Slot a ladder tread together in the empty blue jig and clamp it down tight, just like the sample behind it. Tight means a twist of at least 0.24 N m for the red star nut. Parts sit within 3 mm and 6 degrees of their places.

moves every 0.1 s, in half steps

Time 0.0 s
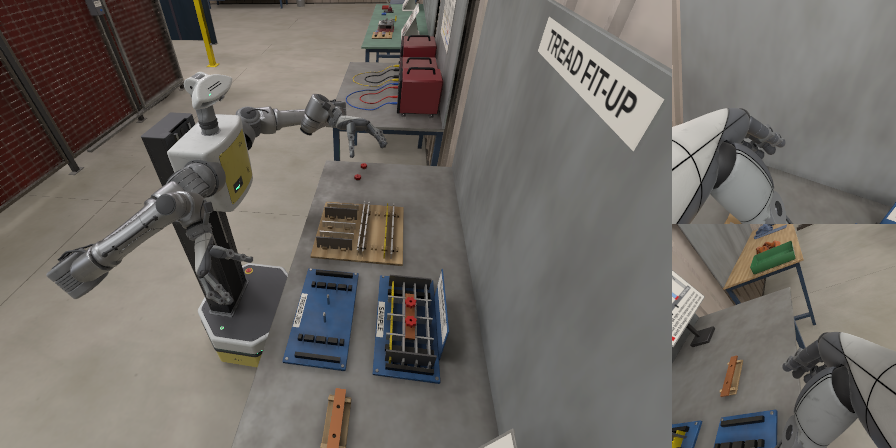C541 R431680396578562489465530411103t509490633i525612635m507613635r489613631e327673398 L524657523534565432407511464104t509510633i525388635m506387635r489387631e494669626

R499498502 L499498502
R499492502 L499492502
R499478502e502480499 L497480503e500482500
R497462503e500462500 L497464503e500466500
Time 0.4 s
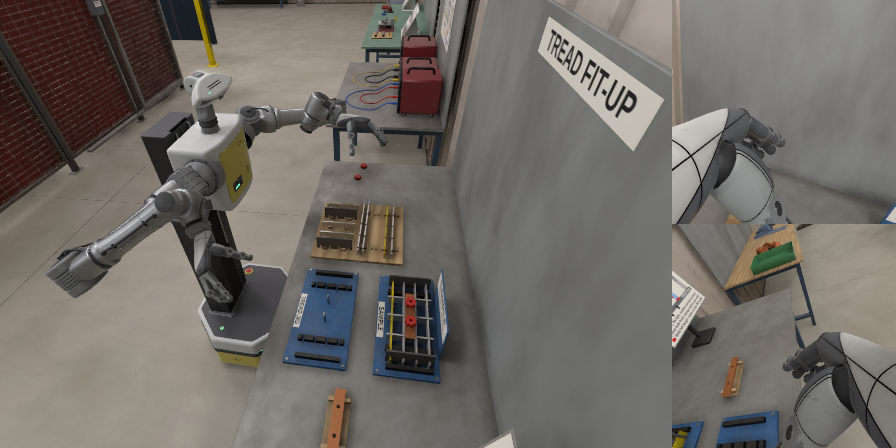C541 R432677396578562490465530411103t509490633i525612635m507613635r489613631e327671397 L524654522534565432407511464104t509510633i525388635m506387635r489387631e495667625

R497450503e502452499 L497450503e500454500
R497446503e505452497 L497446503e499452498
R499448502e505450497 L499448502e499454498
R499456502e502456499 L499456502e500460500
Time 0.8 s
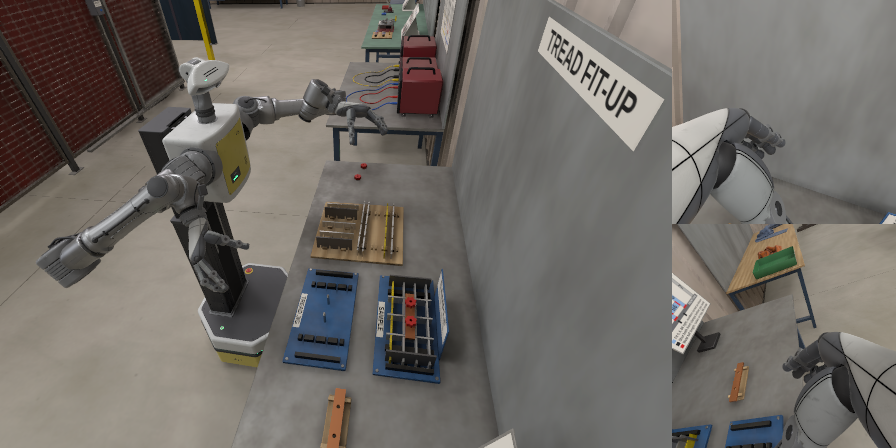C541 R431666396578562490464530411103t509490633i525612635m507613635r489613631e328661397 L524643522534565432407511464104t509510633i525388635m506387635r489387631e495656625

R499470502e496462501 L499470502e499468502
hold
hold
hold
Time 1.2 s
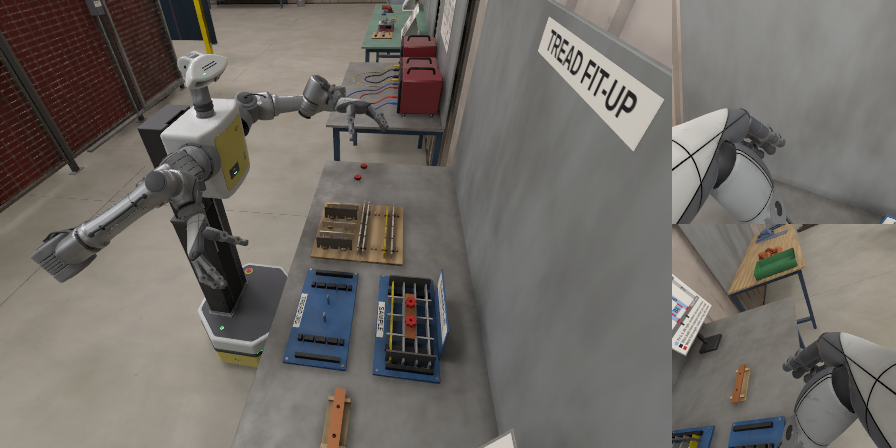C541 R431664396578562490465530411103t509490633i525612635m507613635r489613631e327656398 L524641522534565432407511464104t509510633i525388635m506387635r489387631e494652626

hold
hold
B500499500
B500493500
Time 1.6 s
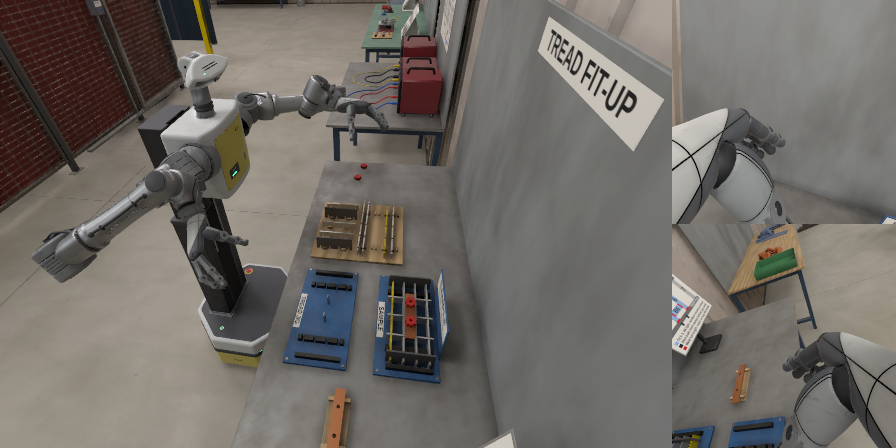C541 R431663396578562489465530411103t509490633i525612635m507613635r489613631e327656397 L524640522534565432407511464104t509510633i525388635m506387635r489387631e494652625

B499484500
L497498497 B498474501
B498465501
B497456500
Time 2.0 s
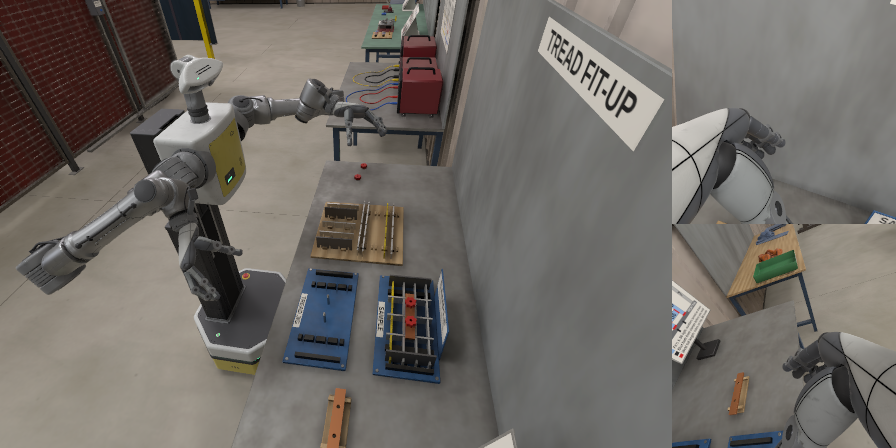C541 R429663384578562489465529411103t509490633i525612635m507613635r489613631e325656387 L521640511534564432407511464104t509510633i525388635m506387635r489387631e492652616

B497449500
B497444501
B496440501
B496437501
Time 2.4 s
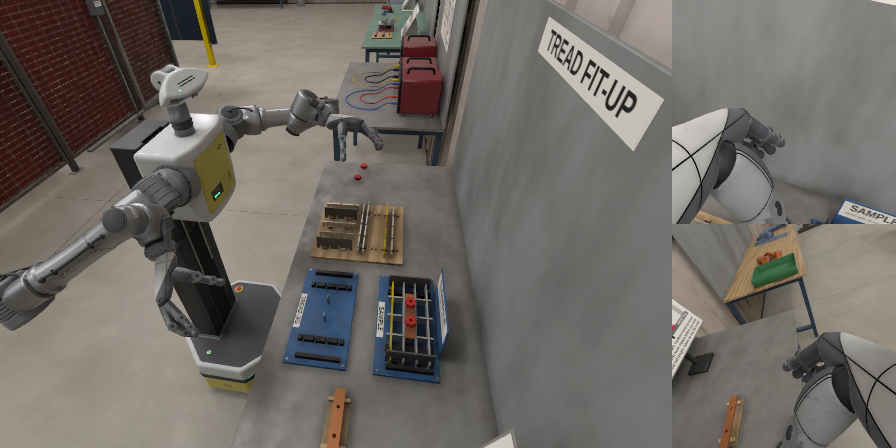C541 R423663360578562490465530411103t509490633i525612635m507613635r489613631e320656364 L516641487534565432407511464104t509510633i525388635m506387635r489387631e486652593

B496436501
B496438501
B496441501
B497446500
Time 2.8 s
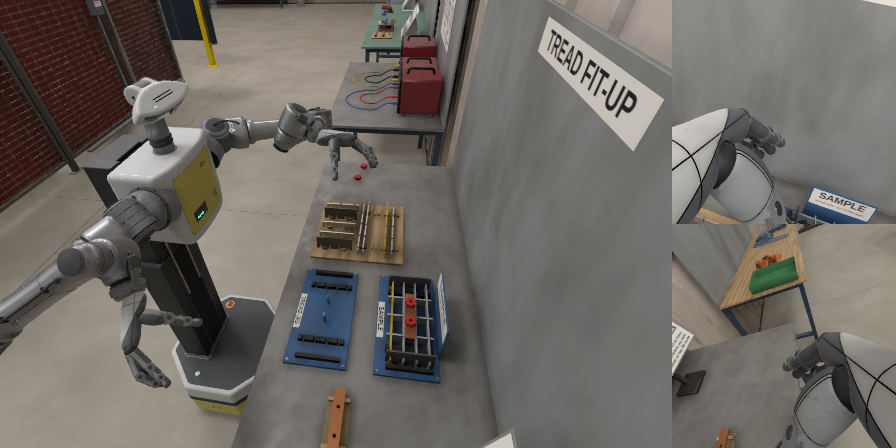C541 R417664334578562490465530411103t509490633i525612635m507613635r489613631e314656338 L509640461535565432408512464104t509510633i525388635m506387635r489387631e480652567

B497452500
B498459501
B498467501
B499477500
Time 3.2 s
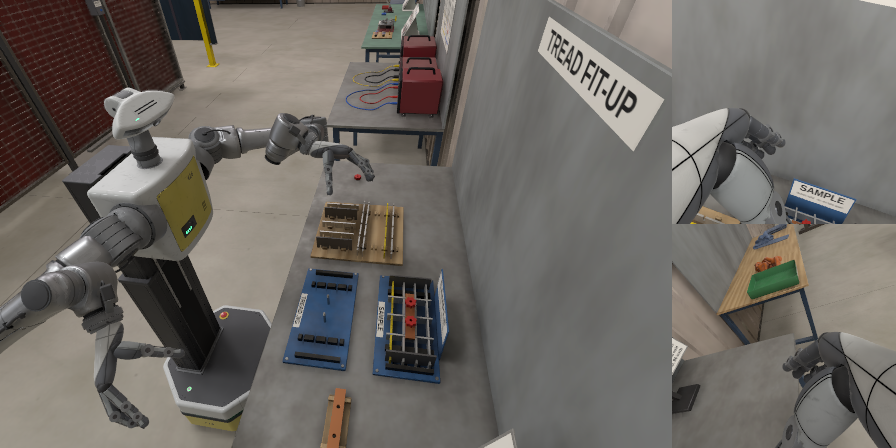C541 R414664318578562490465530411103t509490633i525612635m507613635r489613631e310656320 L506640445535565432408511464104t509510633i525388635m506387635r489387631e475652550

B499487500
hold
hold
hold
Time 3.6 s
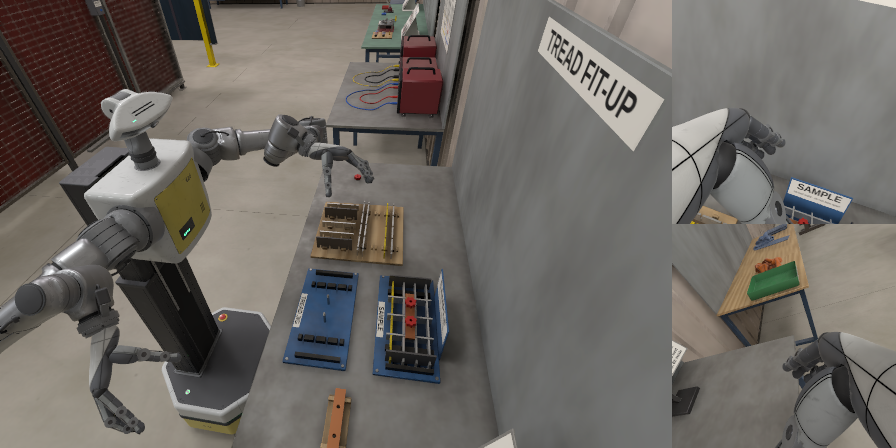C541 R414663317578562490465529411103t509490633i525612635m507613635r489613631e310656317 L506640444535564432408511463104t509510633i525388635m506387635r489387631e475652547

hold
hold
hold
hold
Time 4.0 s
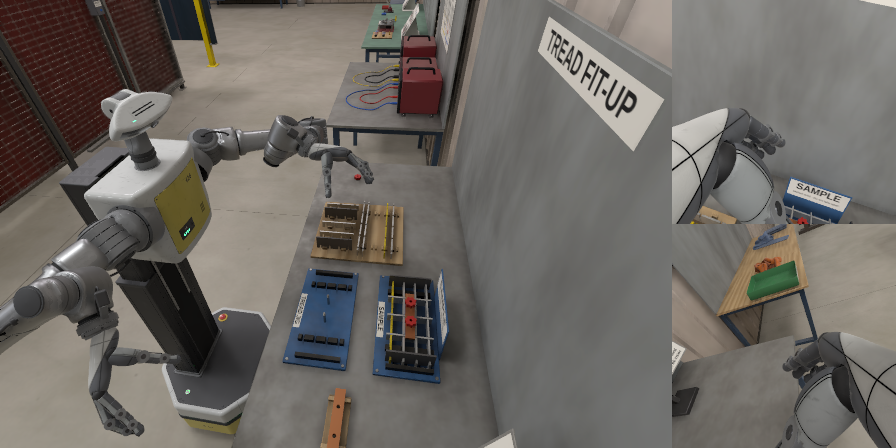C541 R414664316578562490465530411103t509490633i525612635m507613635r489613631e309656317 L505640443535565432408511464104t509510633i525388635m506387635r489387631e475652546

hold
hold
hold
hold
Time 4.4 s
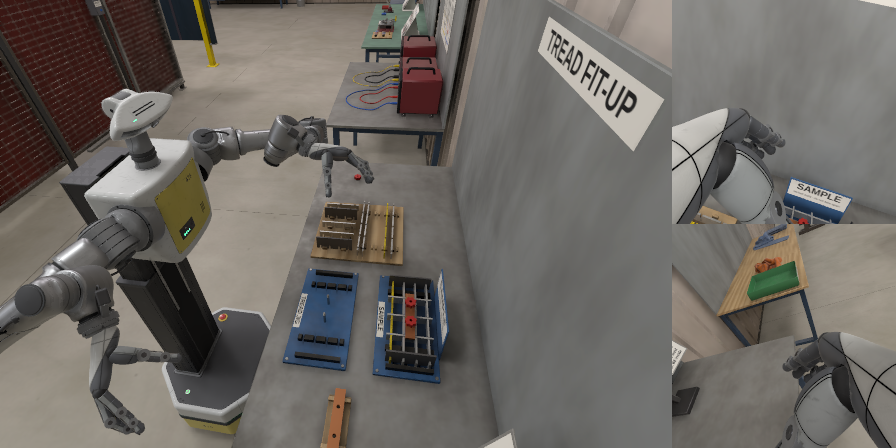C541 R414663317578562490465530411103t509490633i525612635m507613635r489613631e309656317 L506640444535565432408511464104t509510633i525388635m506387635r489387631e475652546

Li498500500m499513501r500507501
Li495500500m499546486r499535497
Li493500500m499557464r500564471
Li494500500m501544452r500557450
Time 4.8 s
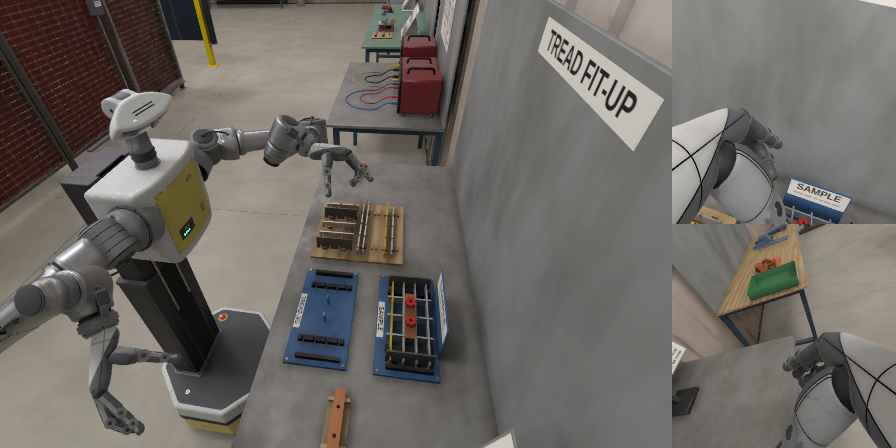C541 R414664316578562490465530411103t509490633i525612635m507613635r489613631e309656317 L506640444535565432408511464079t509510633i519388635m505443609r487443614e475652546

Li498500500m501518466r503527448
Li498500500m501505486
Li499500500m500502493
Lm500500495r500500497
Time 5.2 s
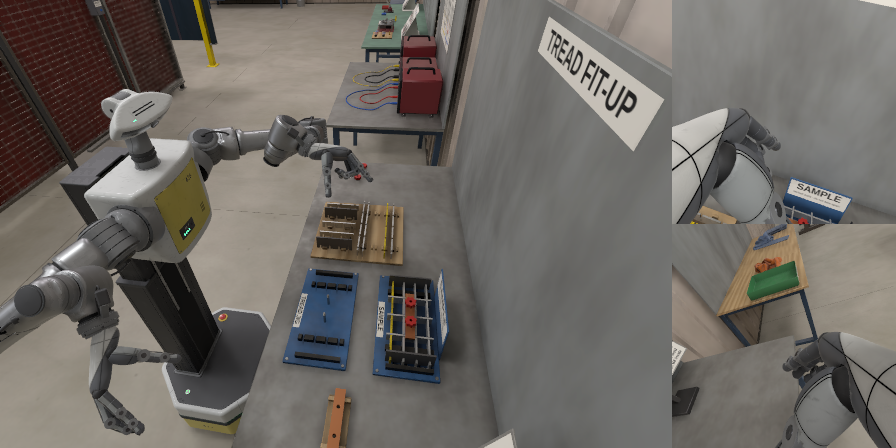C541 R414664316578562490465530411103t509490633i525612635m507613635r489613631e309656317 L506640444535565432408511464074t509510633i516388634m506453583r489456572e475652546

L500502506t501495501i500503501m500500496
L505508513502502501500t501492501i500506501
L514522523509504502500t502490501i500509501
L524538539513508503500t502490500i500509500
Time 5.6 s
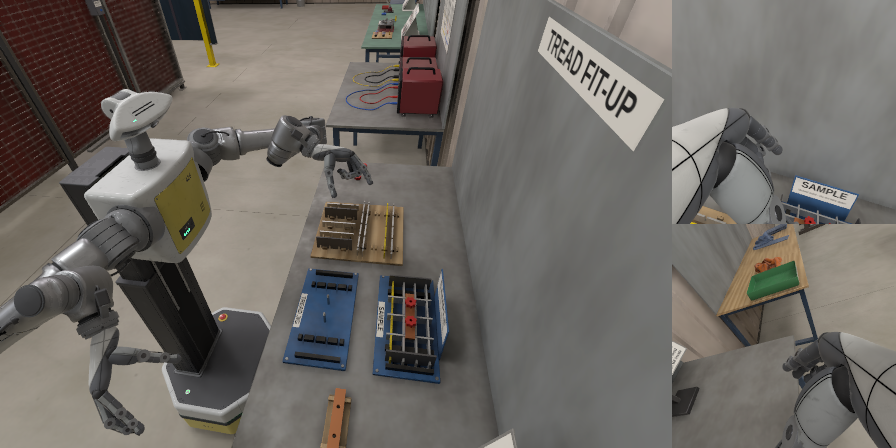C541 R414664316578562490465530411103t509490633i525612635m507613635r489613631e309656317 L508644447533568434407512466059t510500634i516397636m506453581r489457571e474653549

L534550551516510504500t502491500i500509500
L538556559517510504500t502491500i500510500
L540560560519510503500t502491500i500510500e468510560
L540562560522512505500t502490500i500510500
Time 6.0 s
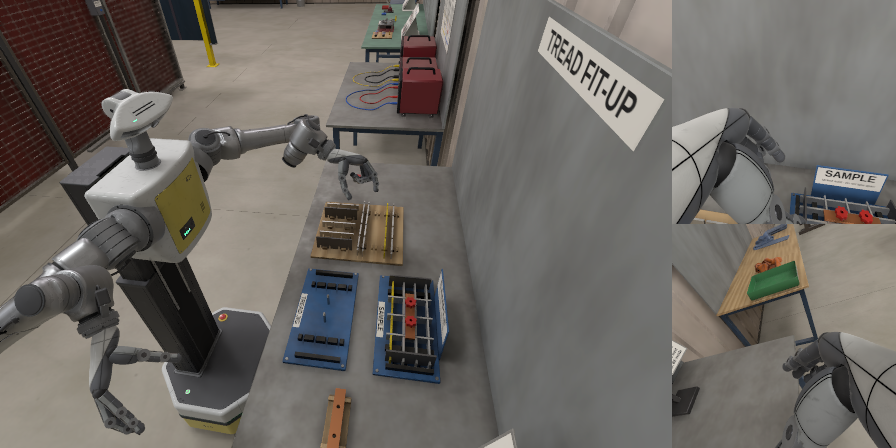C541 R414663317578562490465530411103t509490633i525612635m507613635r489613631e309656317 L517658459525578442404513476041t512488634i517410636m506453581r489457571e468657562

L540560558522512505500t502491500i500510500
L540560558520512505500t502491500i500511500
L542560559519512503500t501492500i499511500
L542562559522510505500t501493500i500511500
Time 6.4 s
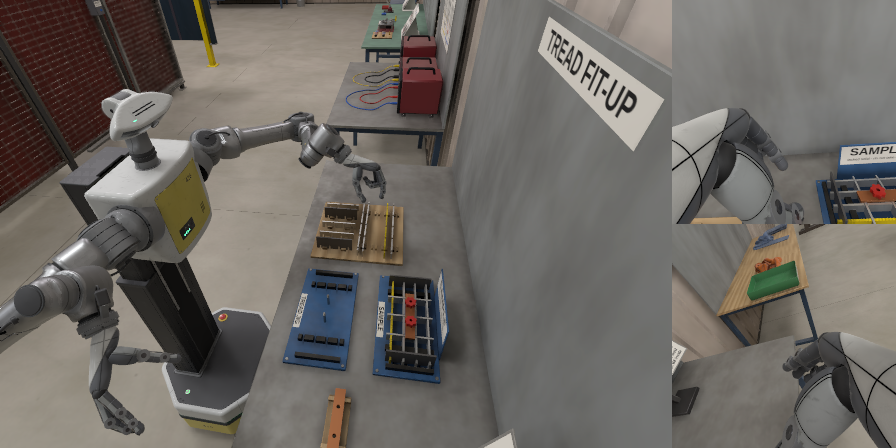C541 R414663316578562490465530411103t509490633i525612635m507613635r489613631e309657317 L526671471518587453402513487023t514477634i516423636m506453580r489457571e462658571

L540562560522510505500t501492500i500511500
L540562558519512503500t501491500i500507500
L540562560519512503500t501490500i500506500e487498516
L540562558522510505500t500494498i501510497m500500499r500500499e492496510
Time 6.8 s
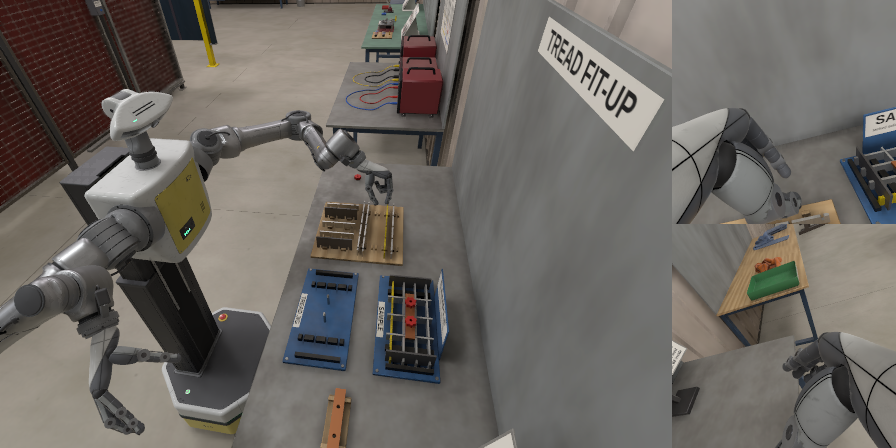C541 R414663317578562490465530411103t509490633i525612635m507613635r489613631e309657317 L535686484511594467401511498007t516466634i517433636m506453580r489457571e458658576

L542560558522510505500t500501500i500503500m500499500r501500500e495502505
L539562556519512503500t500499500i500499500m500499500e497506503
L539564556519512503500t500495499i501504499m500500499r500500499
L537568555519510503500t502482495i503517494m500500497r500500497
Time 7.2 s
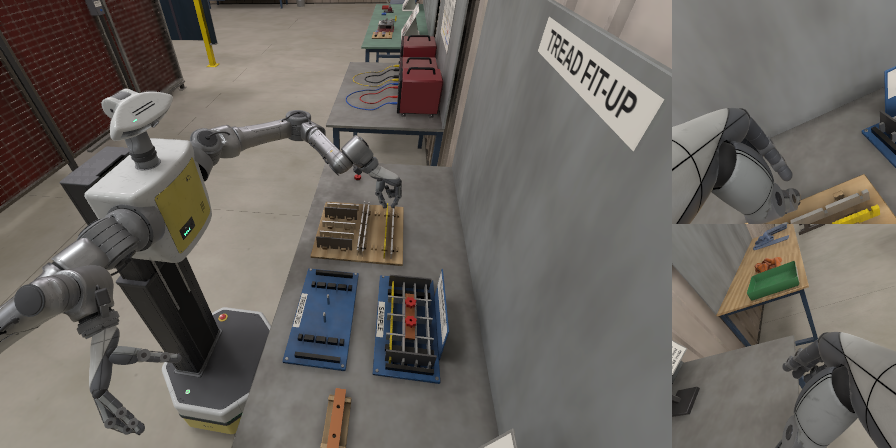C541 R414663317578562490465530411103t509490633i525612635m507613635r489613631e309656317 L544700496505598481401507508000t516463633i518440634m507453579r489457571e458659576

L533568549517508502500t500500501i499498501m500501500r499500500
L529570542515506502500t499505502r500500502
L523568533513506501500m500500502r500500502
L514560523508504500500
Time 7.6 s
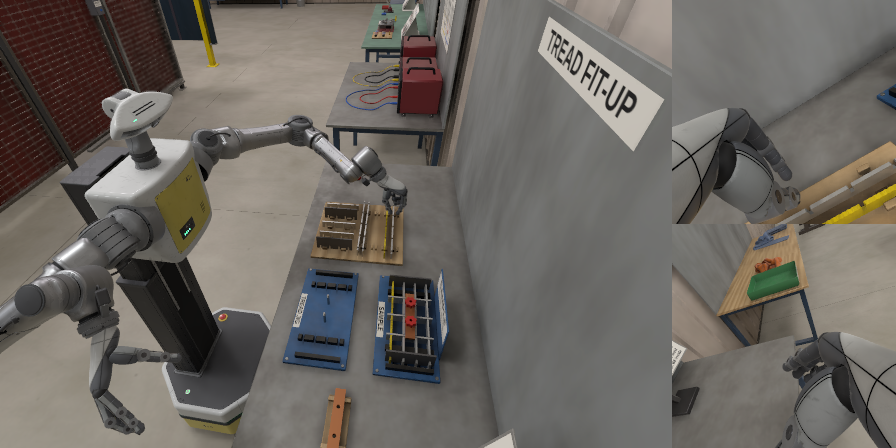C541 R414663317578562490465530411103t509490633i525612635m507613635r489613631e309656317 L550715504502600491401504514003t516464634i517436636m507453580r489457571e458663575

L508552515504502501500
L501552506e502522491
L499550502501500498500
L498538500501500498500
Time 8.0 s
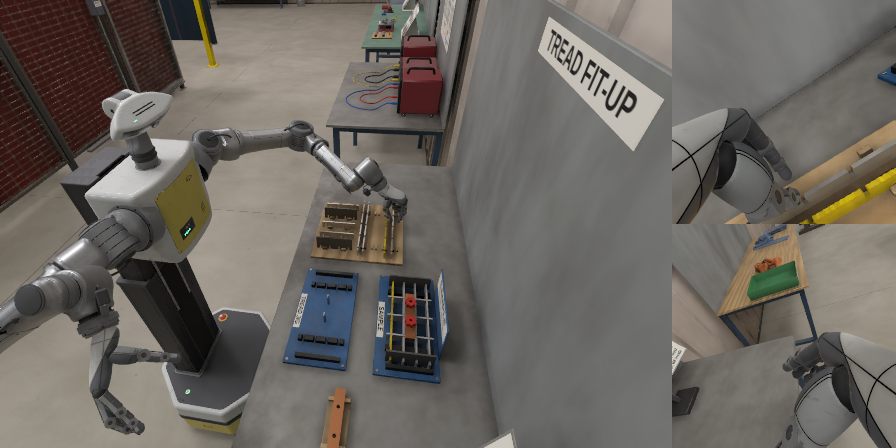C541 R414663317578562490465530411103t509490633i525612635m507613635r489613631e309657317 L551726506502600493401503515004t516464634i517436636m507453580r489457571e458668573

L498524500
L499510502
hold
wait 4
L496496501
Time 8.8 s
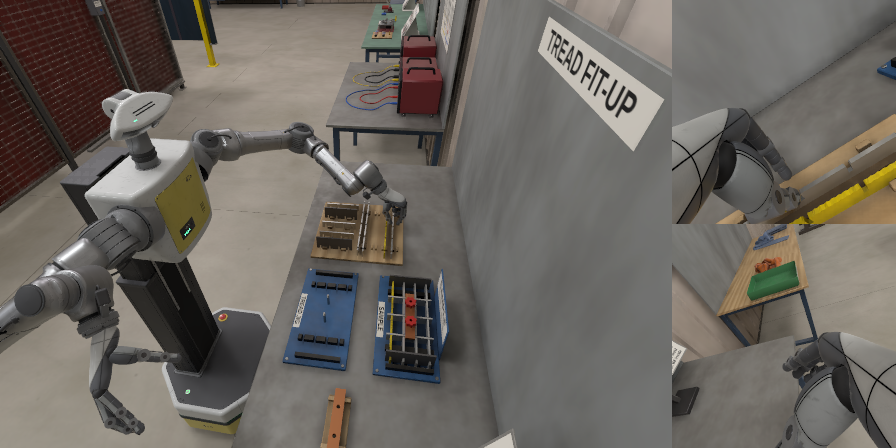C541 R414663317578562490465530411103t509490633i525612635m507613635r489613631e309657317 L551729506503600493401504515004t516464634i517436636m507453580r489457571e458671573

hold
hold
hold
L495506503
L493512504
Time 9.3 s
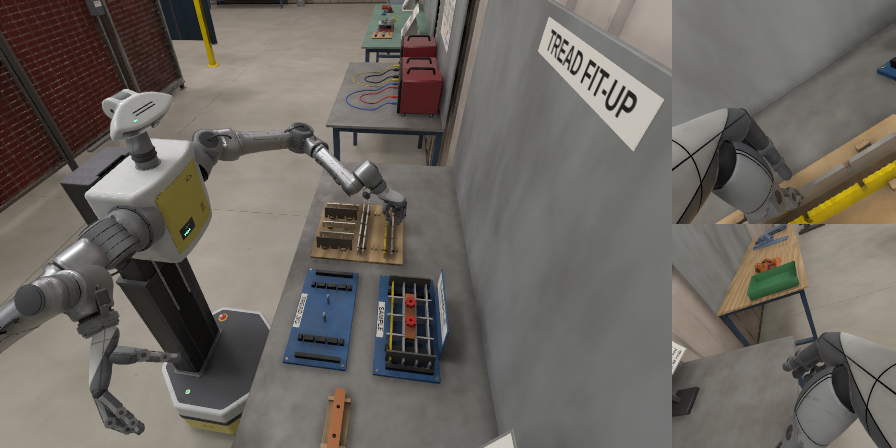C541 R414663317578562490465530411103t509490633i525612635m507613635r489613631e309657317 L551729506503600493401504515004t516464634i517436636m507453580r489457571e458671573

L493522504498498500500
L496526501t500498500i500503500
L498526500500500500500t501495500i501506500
L498520500i501506500
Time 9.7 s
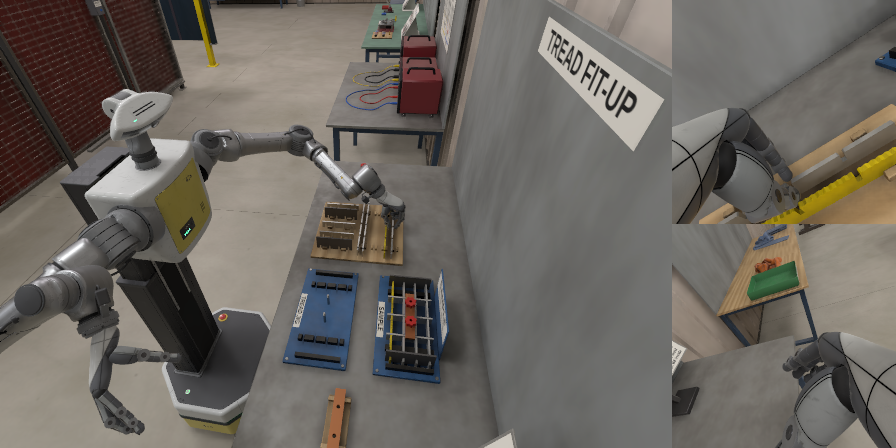C541 R414663317578562490465530411103t509490633i525612635m507613635r489613631e309657317 L550734506502600492401503514000t516462634i517438636m507453580r489457571e457674573

Lt501496500i501507499
L499502502t500496500i500502499
Lt500495499i501507498
Lt502483493i504519492m500500497r500500497
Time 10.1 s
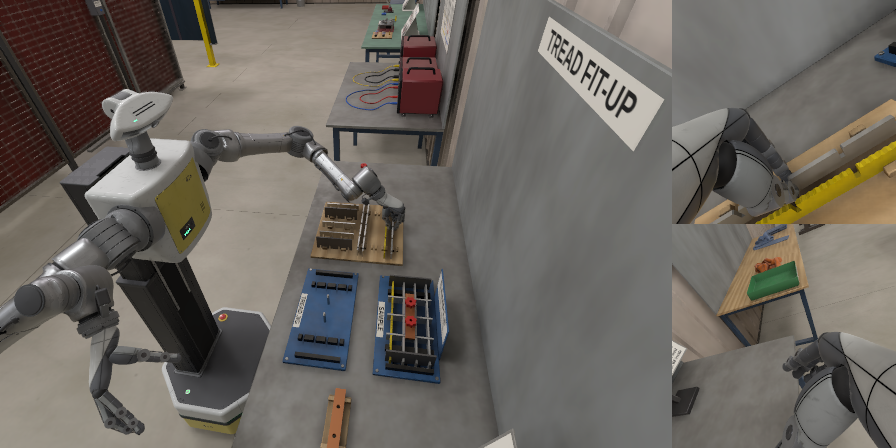C541 R414663317578562490465530411103t509490633i525612635m507613635r489613631e309657317 L550736506502600492401503514000t517458635i517441636m507453580r489457571e457675572

Lt503472487i506531485
Lt504469484i503534481m500500496r500500497
L496496501t504468484m500500497r500500497
L496486501t504471486i504529484m500500497r500500497
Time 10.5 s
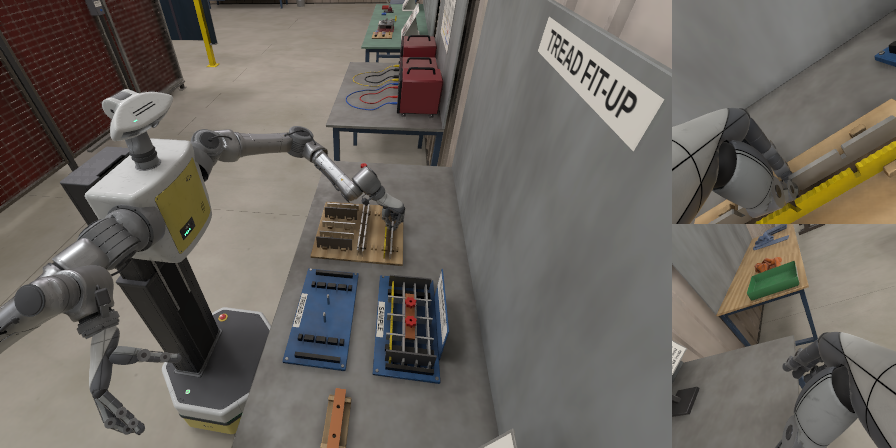C541 R414663317578562490465530411103t509490633i525612635m507613635r489613631e309657317 L550736506502600492401503514000t517457634i518444635m507453576r489457567e457675573

L498468500t504472487i506529485m500500497r500500497
L497436497t504469485i506532483m500500497r500499497
L488414486t504469485m500500497r500499497e508454506
L467426459t504469484m500500497r500499497e510464499
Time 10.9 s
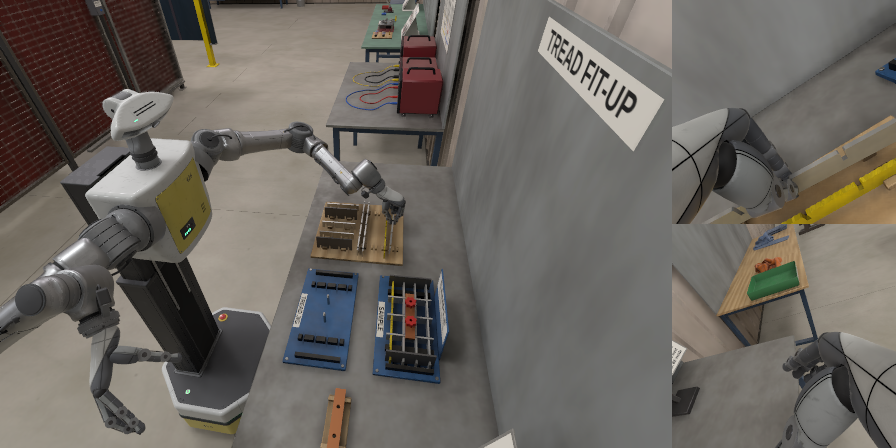C541 R414663317578562490465530411103t509490633i525612635m507613635r489613631e309657317 L549725505503600492401504514000t517457634i518444636m507453572r489456563e458669574

L447454429t504469484i506532482m500500497e512488489
L436480411t504469484m500499497r500499498e515510478
L435490407t504469485e521514468
L433496406t504469485r500498499e523518461
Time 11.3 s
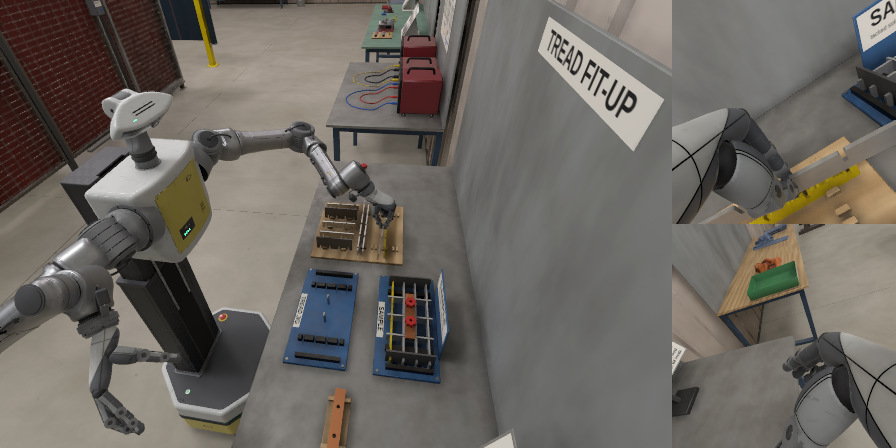C541 R414664317578562490465530411103t509490633i525612635m507613635r489613631e309656317 L537719488503600492401504514000t517457634i518444636m507452568r489455561e460669570

L433496408t504469485e524520457
L431496408t504469485e526520450
L431496408t504469485
L433496408t504469485
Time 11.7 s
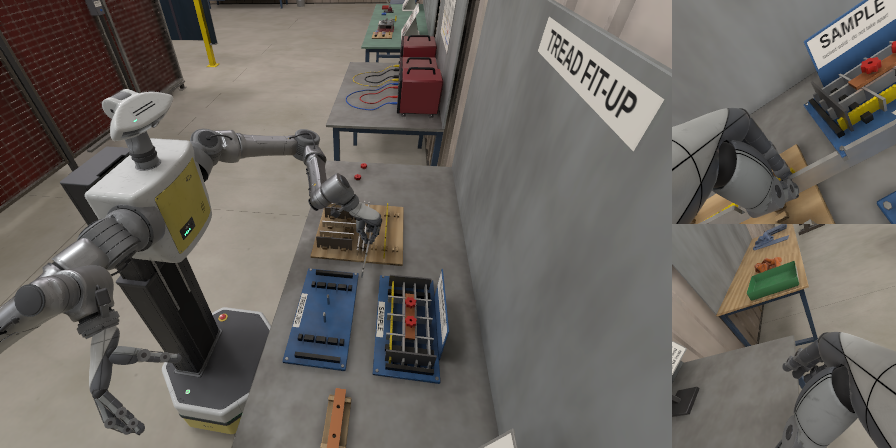C541 R414663317578562490465530411103t509490633i525612635m507613635r489613631e309656317 L522719468503600492401504514000t517457634i518444636m507452568r489453560e465674560

L435496407t504469485
L434496410t504469485e526520425
L432498410t504469485e524518424
L434496410500502500500t504469485e522516416
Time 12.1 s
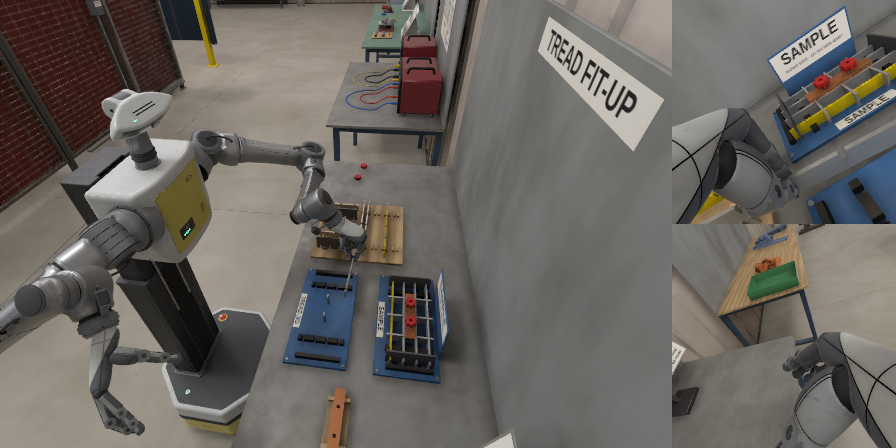C541 R414664316578562490465530411103t509490633i525612635m507613635r489613631e309656317 L508719448503600492401504514000t517457634i518444636m507452568r489453560e470679544

L434496410t504469485e518516411
L434496410t504469485e516516407
L434496410t505469485i506531483e510516402
L434500412t505469485e504516402
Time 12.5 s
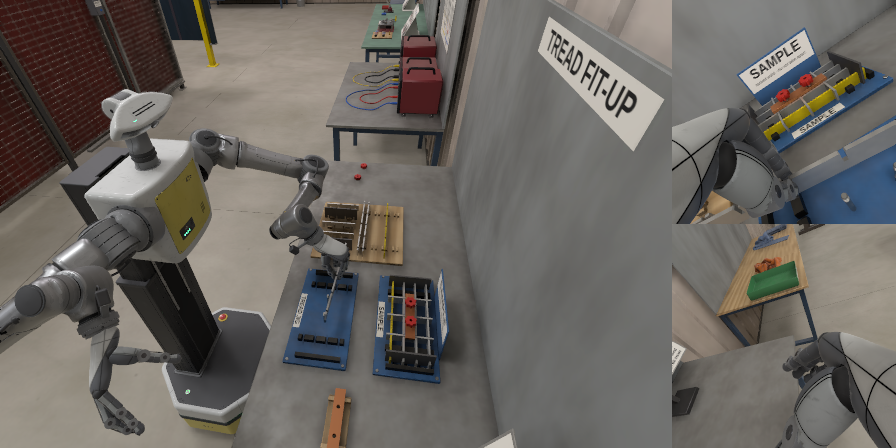C541 R414664316578562490465530411103t509490633i525612635m507613635r489613631e309656317 L495719431503600492401504514000t517457634i518444636m507452568r489453560e473683524

L437504417t505469485e499514405
L451520436t505469485e494518427
L466534457t505469485e490520453
L483536482t505469485
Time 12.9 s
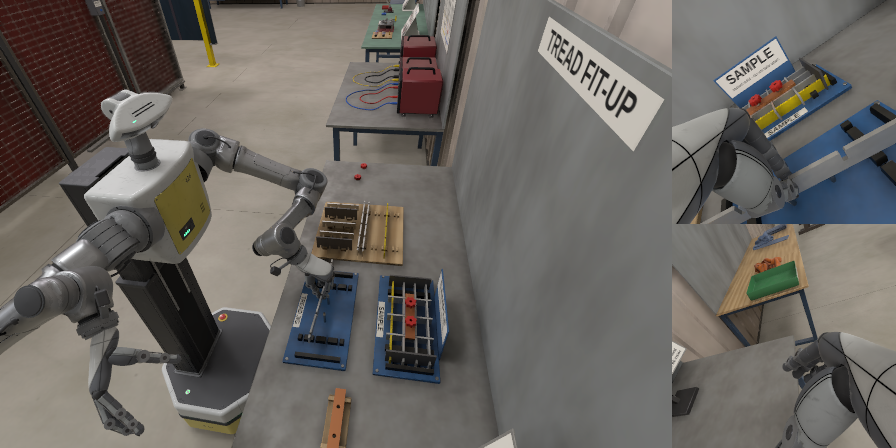C541 R414664316578562490465530411103t509490633i525612635m507613635r489613631e310656317 L483723415503600493401504514000t517457634i518444636m507452568r489453560e472687509

L493528496498502500500t505469485
L497516503t505469485
Lt505469485
L499496502t505469485
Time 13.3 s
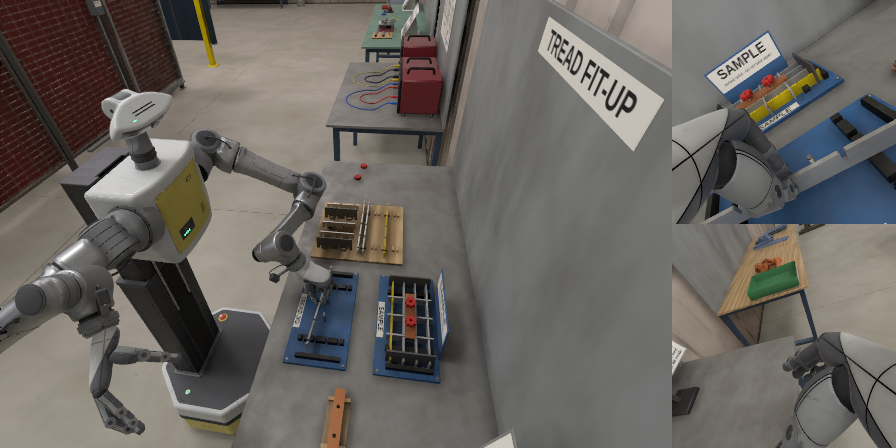C541 R414663317578562490465530411103t509490633i525612635m507613635r489613631e310656317 L482728413502600492401503515000t517457634i518444636m507452568r489453560e470689508

Lt505469485
Lt505469485
L499496502500496498500t505469485
L497498503499494494500t505469485
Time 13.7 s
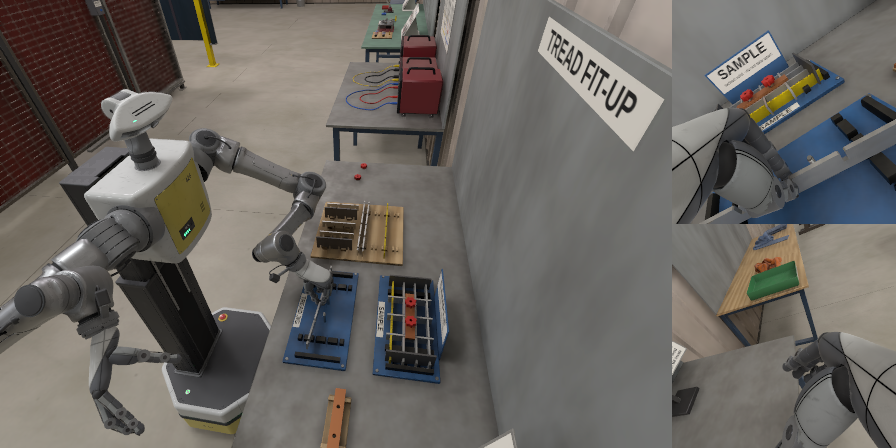C541 R414664316578562490465530411103t509490633i525612635m507613635r489613631e309656317 L482728413503600492401504514000t517457634i518444636m507452568r489453560e470689508

L497498503499494494500t505469485
L497498503499494494500t505469485
L497498503500494492500t505469484
L499498502500494492500t505469484
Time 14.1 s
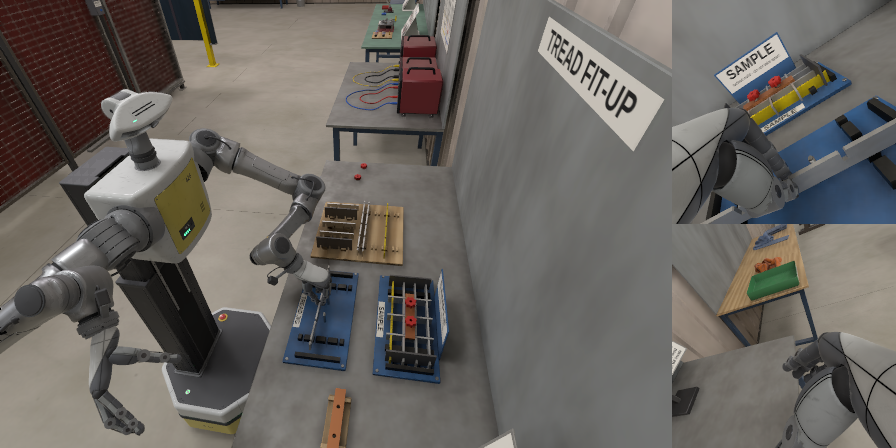C541 R414664316578562490465530411103t509490633i525612635m507613635r489613631e309656317 L482729413508599491401509510000t517457634i518444636m507452568r489453560e470690507

L499502502t505469484
L499506502t505469485
L499508502t505469485
L497508503t505469485
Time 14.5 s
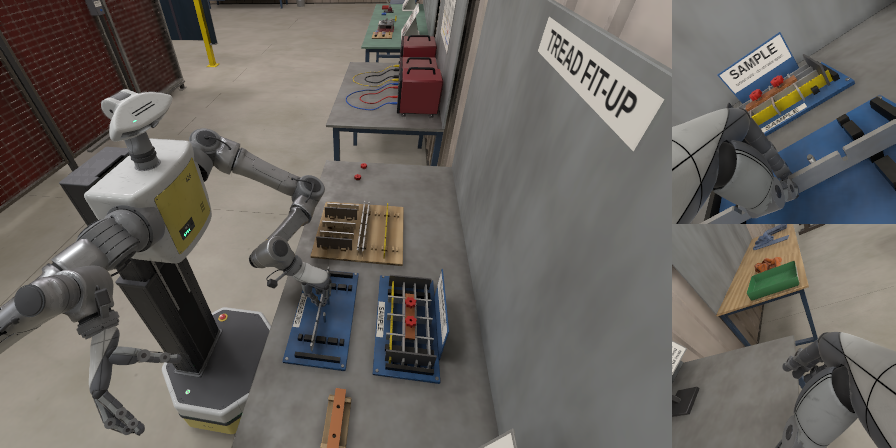C541 R414664316578562490465530411103t509490633i525612635m507613635r489613631e310656317 L482730413510599492401511508000t517457634i518444636m507452568r489453560e469692506

L497508503t505469485
L499506502t505469485
L499506502t505469484
L499506502t505469484
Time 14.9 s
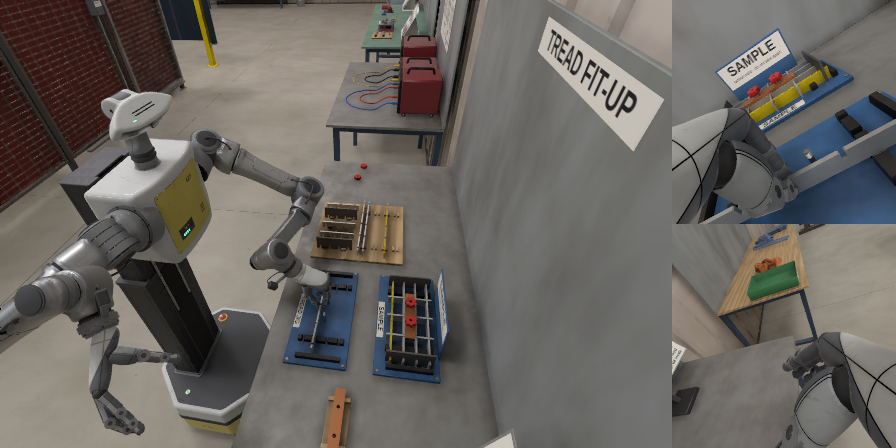C541 R414664316578562490465530411103t509490633i525612635m507613635r489613631e309656317 L482733413510599492401511508000t517457634i518444636m507452568r489453560e468693507

L499506502t505469484
L499506502t505469485e500498500
L499508502t505469485e500498500
L499508502t505469485e500502500
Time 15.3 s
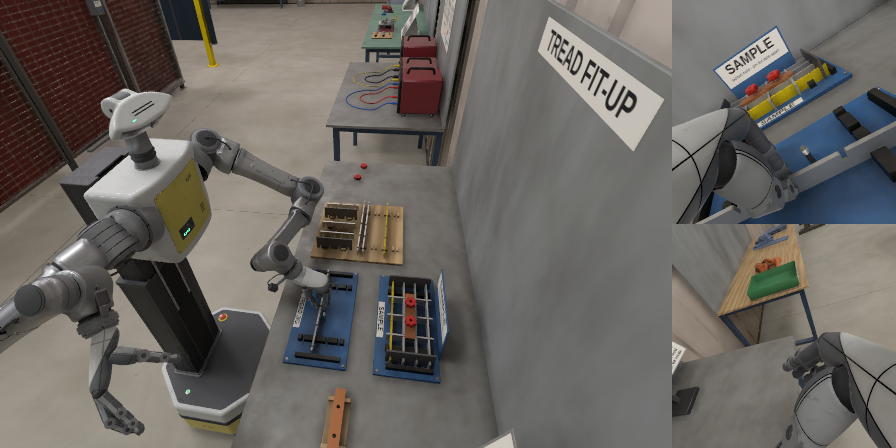C541 R414663316578562490465530411103t509490633i525612635m507613635r489613631e309656317 L482735413510599492401511508000t517457634i518444636m507452568r489453560e468693507

Lt505469484
L499498502t505469484
Lt505469484
Lt505469484
L499500502t504476489i505524488
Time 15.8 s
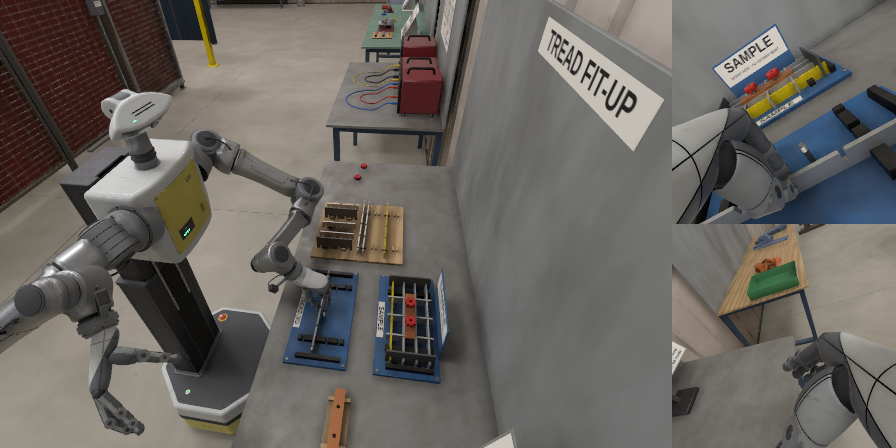C541 R414664316578562490465530411103t509490633i525612635m507613635r489613631e310656317 L482736413510599492401511508000t517457634i518444635m507452568r489453560e468694507

Lt501492497i501508497
Lt500501500i500499500
hold
hold
Lt500500499i500499500
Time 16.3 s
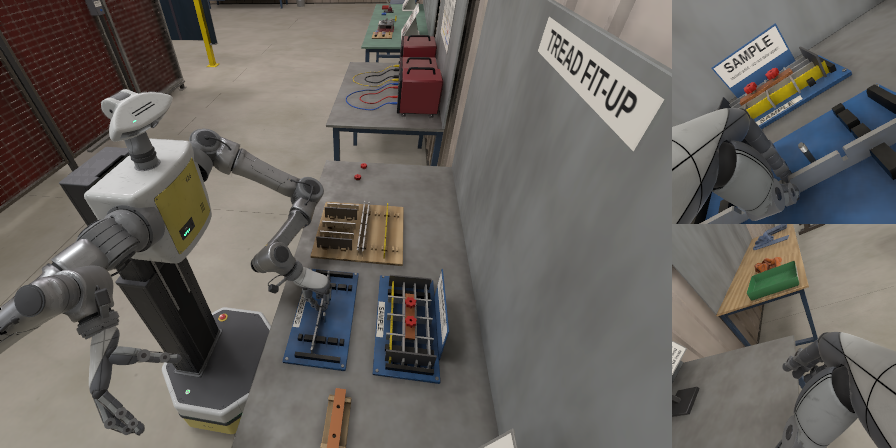C541 R414664316578562490465530411103t509490633i525612635m507613635r489613631e310656317 L482736413510599492401511508000t517460634i518442636m507452568r489453560e468694507

Lt500502500i500497500
Lt499506500i499492499m500501503r500501503
Lt499507500i499491499m500502505r500503506
Lt499504500i499494500m500501508r500503507
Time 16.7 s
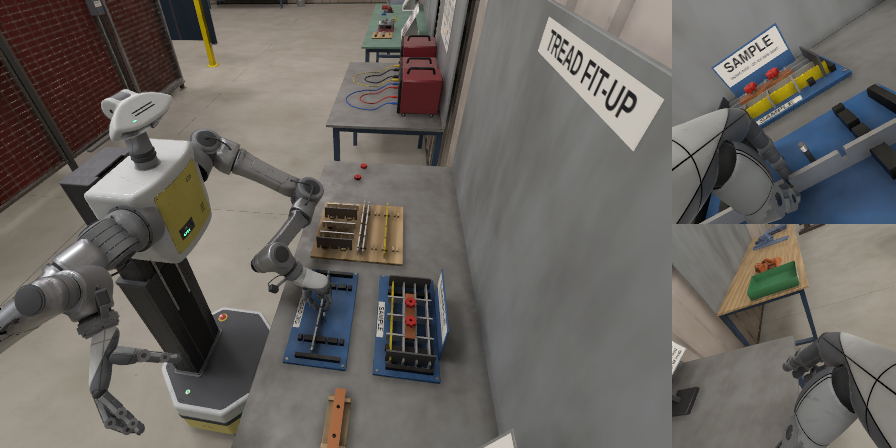C541 R414664316578562490465530411103t509490633i525612635m507613635r489613631e310656317 L482736413510599492401511508006t516466634i517434635m507453572r489455565e468694507

L499496502t500500501i499498501r500502507
L499484502m500499504
L499468502i500501500m500500502r500500503
L500442506m500500502
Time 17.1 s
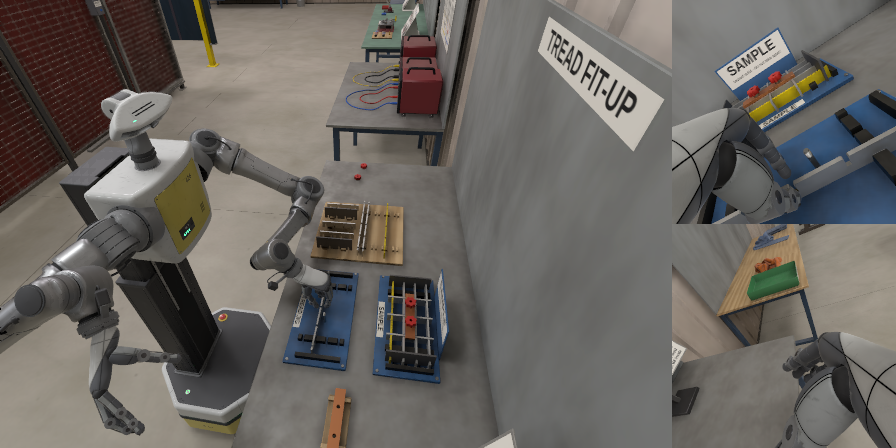C541 R414664316578562490465530411103t509490633i525612635m507613635r489613631e310656317 L482732413510599492401511508006t516465635i517433636m507453578r489457571e469693507

L506422515498500500500m500500502e518462508
L523432544496500501500m500500502e520462545
L542452574492500502500e513474583
L555474593490502502500e501488609
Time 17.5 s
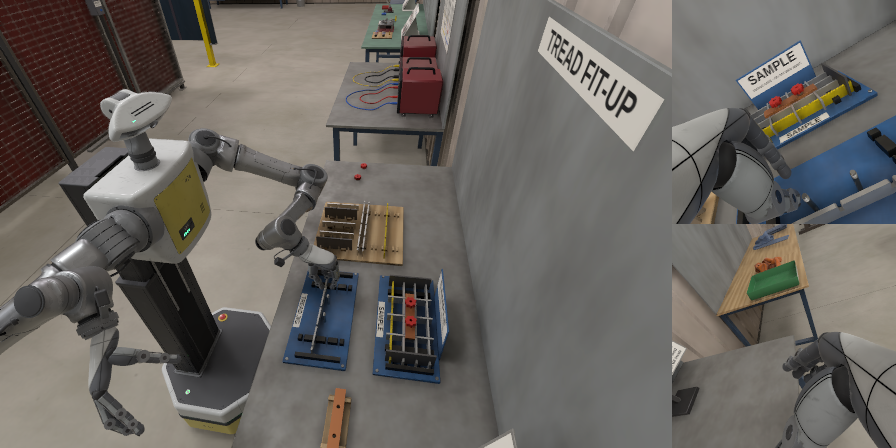C541 R414664316578562490465530411103t509490633i525612635m507613635r489613631e310656317 L489719424509599487401510508006t516465635i517434636m507453580r489457571e472686517

L558490599490502501500e491492618
L556498599490500501500e483490618
L556500597490500501500e475490614
L558498597490502502500e470484611
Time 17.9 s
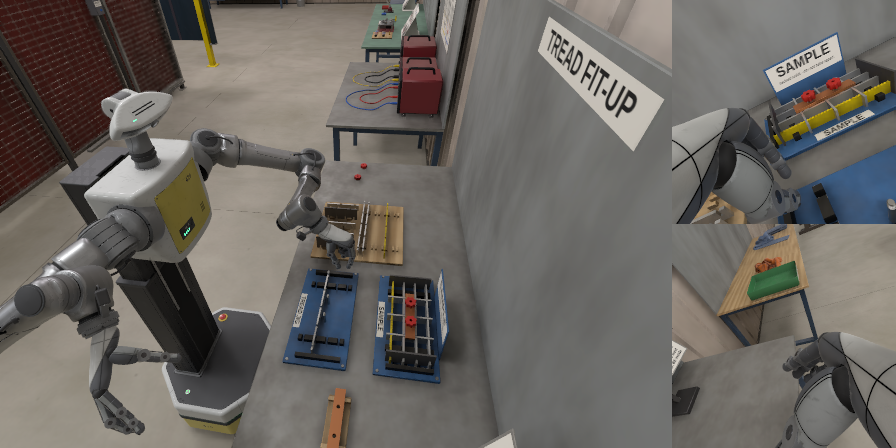C541 R414663317578562490465530411103t509490633i525612635m507613635r489613631e309656317 L500718441508598481401510508006t516465635i517434636m507453580r489457571e469684542

L556500599490502502500e465484604
L557498601488500501500e459482599
L559498601488500501500e457478591
L558498599490500501500e457476581
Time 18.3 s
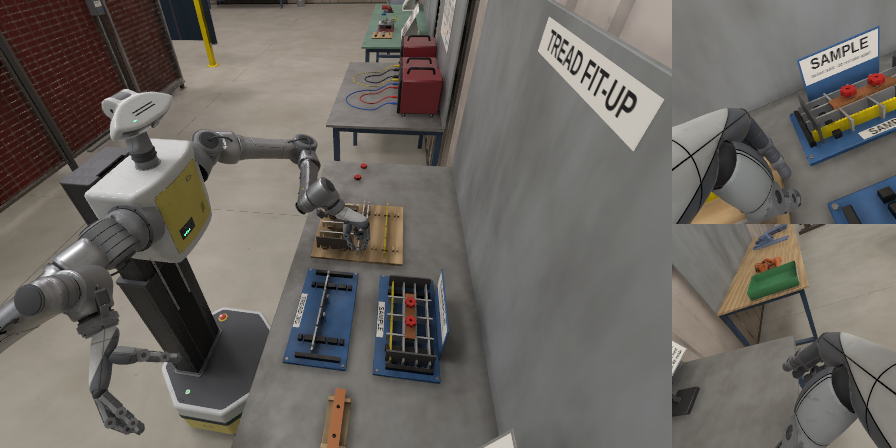C541 R414663317578562490465530411103t509490633i525612635m507613635r489613631e309657317 L515718464506596473401508509006t516465635i517434636m507453580r489457571e461679564

L556500599490500501500e457474573
L556498597488502501500e457474567
L556498599488502501500e461472557
L556500599490500501500e467468548
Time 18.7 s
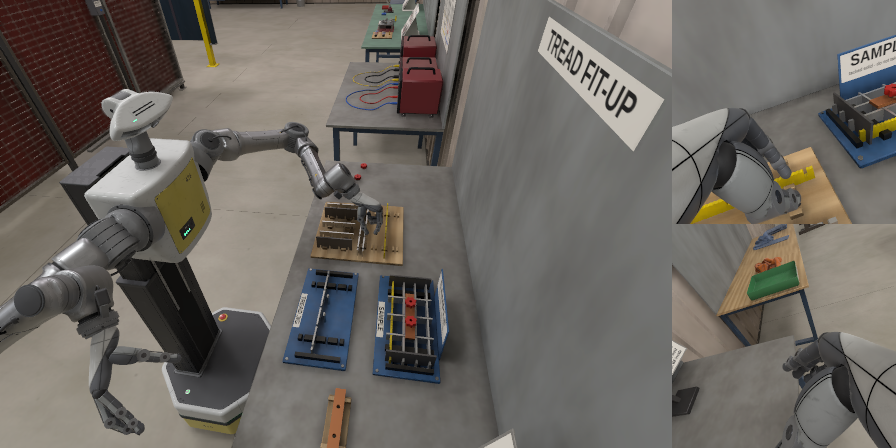C541 R414663317578562490465530411103t509490633i525612635m507613635r489613631e309657317 L528719485504594465401508509006t516465635i517434636m507453580r489457571e452673579

L558500599490500501500
L558502597490500501500
L552510592490500501500
L539528571492500500500
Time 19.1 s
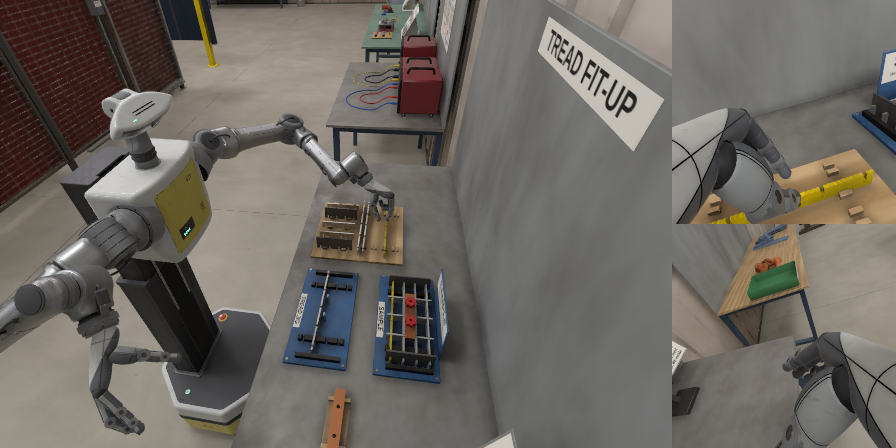C541 R414663317578562490465530411103t509490633i525612635m507613635r489613631e309656317 L540720504503591458401507509006t516465635i517434636m507453580r489457571e447667586

L526542547
L512542524
L502532508
L498516500
